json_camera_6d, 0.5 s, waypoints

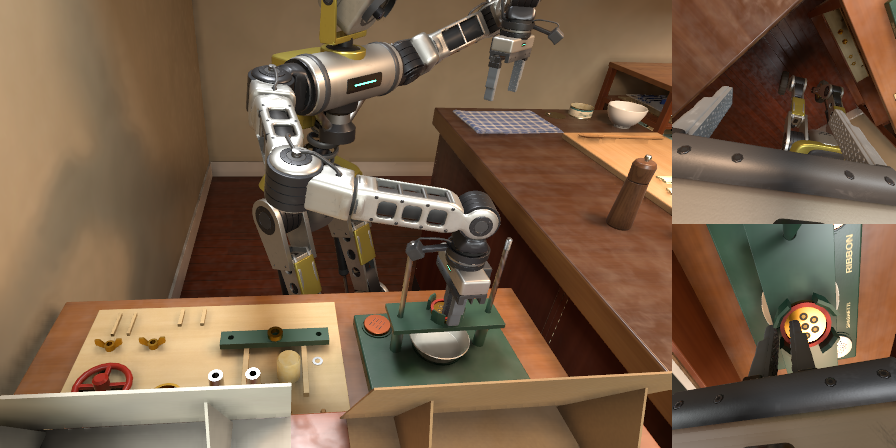R 207 162 822, -5 84 54, -14 -54 83, 14. L 390 -315 1078, -5 84 53, -69 36 -63, 110. Base. Camera 703, 5 -84 -54
{"right": {"position": [0.207, 0.162, 0.822], "rotation": [-0.989, 0.030, -0.142, -0.135, -0.537, 0.833], "gripper": 0.014}, "left": {"position": [0.390, -0.315, 1.078], "rotation": [0.720, 0.401, -0.567, -0.692, 0.357, -0.627], "gripper": 0.110}, "base": [0.000, 0.000, 0.000]}

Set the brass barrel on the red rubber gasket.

{"right": {"position": [0.200, 0.107, 0.793], "rotation": [-0.981, 0.051, -0.189, -0.187, -0.534, 0.824], "gripper": 0.014}, "left": {"position": [0.390, -0.315, 1.078], "rotation": [0.720, 0.401, -0.567, -0.693, 0.357, -0.627], "gripper": 0.110}, "base": [0.000, 0.000, 0.000]}
